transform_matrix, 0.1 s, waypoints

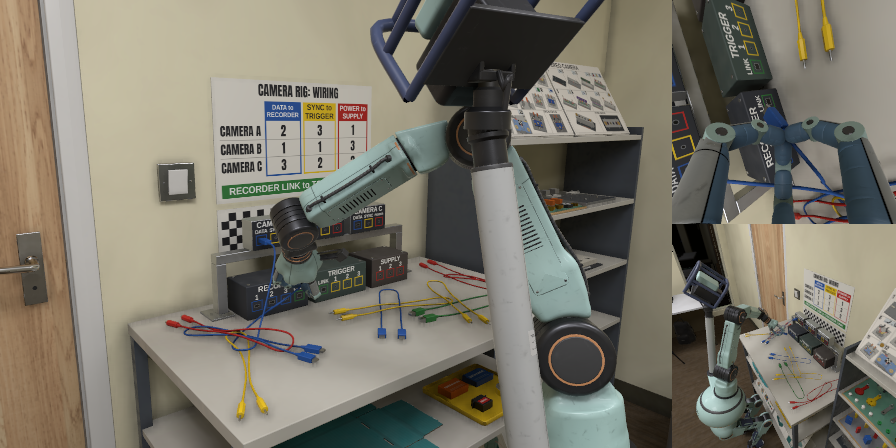R 489 169 943, 57 -45 -69, -28 69 -67, 2, tips 0 -7 131, 9 4 132, -8 4 133. Base. Camera -403 773 1296, 77 -61 -20, -62 -79 0
matrix: -0.776 -0.276 0.567 0.489 -0.570 0.690 -0.445 0.169 -0.268 -0.669 -0.693 0.943; gripper: 0.002; thumb: 0.000 -0.007 0.131; index: 0.009 0.004 0.132; middle: -0.008 0.004 0.133
base: 0.000 0.000 0.000

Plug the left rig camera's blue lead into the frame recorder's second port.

matrix: -0.602 -0.436 0.669 0.493 -0.763 0.560 -0.321 0.174 -0.235 -0.704 -0.670 0.934; gripper: 0.000; thumb: 0.000 -0.005 0.130; index: 0.003 0.002 0.128; middle: -0.001 0.001 0.128
